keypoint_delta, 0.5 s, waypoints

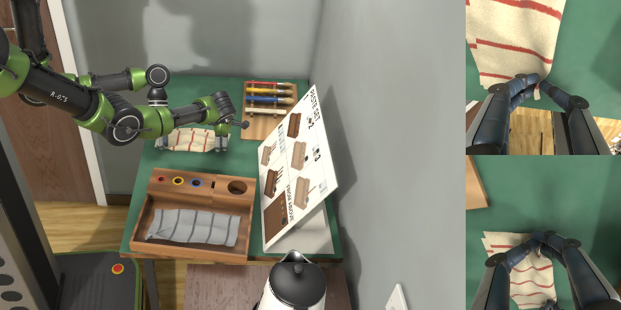R -1 1002 1131, 1 100 1, -8 1 -100, 0, tips 0 -13 142, 12 -8 143, -12 0 145. L -200 1000 1135, 0 100 2, 6 2 -100, 0, tips 0 1 144, 12 -14 146, -12 -17 146. Base. Camera 1017, 2 67 74, 100 -3 0

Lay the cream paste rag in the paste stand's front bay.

R501481499499500499499499499t500513494i500491495m500486493 L501480500501501499501501499t500481488i500518492m500517494 B500500500
